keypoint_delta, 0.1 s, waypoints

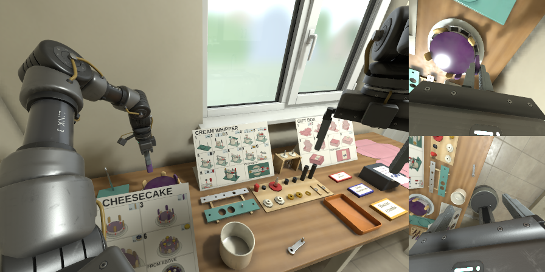R 306 190 275, 0 100 0, 77 0 -64, 110. L -256 450 595, 0 100 -1, -46 1 89, 11. Base. Camera 1358, 0 47 88, 100 0 0

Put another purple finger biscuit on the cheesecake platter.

R500500500500500500500500500 L520512513504500496500500504 B500500500
